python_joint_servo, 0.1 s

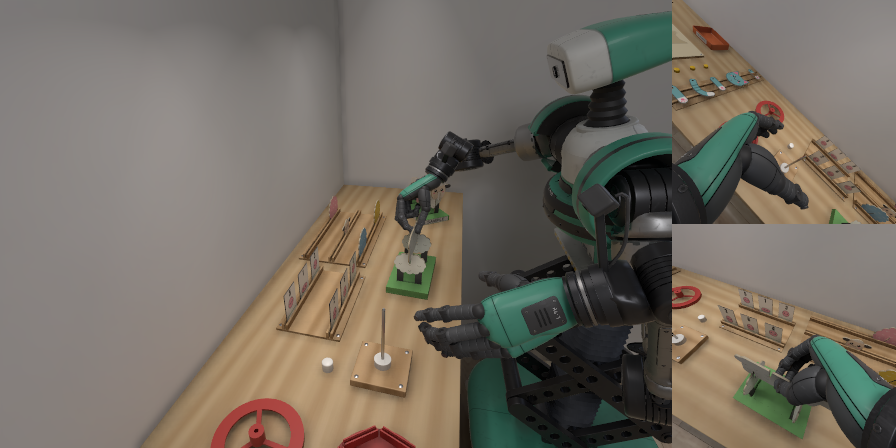R joints 73 34 -63 127 48 -83 91, 439 50 131, -11 47 -87, 99 2 -12, 0, tips 16 40 124, 22 54 123, 4 53 120, -10 40 66, -21 39 60. L joints 5 27 69 132 76 -98 61, 366 443 237, 57 -69 -45, -69 -70 20, 96, tips 15 12 123, 21 -106 124, 4 -106 125, -13 -107 122, -28 -104 102. Torso joints 179. Base. Camera 414 872 561, 23 -86 -45, -97 -24 -4
right.servo_j([1.281, 0.594, -1.106, 2.218, 0.837, -1.442, 1.592])
right.gripper.move(0.000)
right.move_thumb(0.016, 0.040, 0.124)
right.move_index(0.022, 0.054, 0.123)
right.move_middle(0.004, 0.053, 0.120)
right.move_ring(-0.010, 0.040, 0.066)
right.move_little(-0.021, 0.039, 0.060)
left.servo_j([0.086, 0.473, 1.210, 2.306, 1.326, -1.711, 1.067])
left.gripper.move(0.096)
left.move_thumb(0.015, 0.012, 0.123)
left.move_index(0.021, -0.106, 0.124)
left.move_middle(0.004, -0.106, 0.125)
left.move_ring(-0.013, -0.107, 0.122)
left.move_little(-0.028, -0.104, 0.102)
torso.move(0.179)
base.move(0.000, 0.000, 0.000)

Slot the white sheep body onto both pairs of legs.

right.servo_j([1.267, 0.594, -1.116, 2.219, 0.814, -1.429, 1.599])
right.move_thumb(0.016, 0.045, 0.122)
right.move_index(0.021, 0.051, 0.121)
right.move_middle(0.005, 0.051, 0.118)
